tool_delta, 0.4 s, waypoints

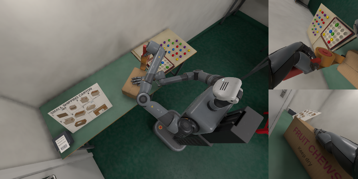R 35 1120 535, -48 88 -5, -87 -48 -7, 28, tips 54 104 74, 33 143 96, 6 154 101, -22 144 97. L 77 848 692, -51 84 16, -58 -20 -79, 16, tips 21 -31 124, 25 -65 124, 6 -60 122, -13 -54 117. Base. Camera 1968, -2 92 40, 100 2 0

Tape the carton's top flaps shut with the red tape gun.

R498495507503499500498t499501500i500496504m500499501r500499502 L499532492508498495485t499466485i498519493m500510495r501510494 B500500499
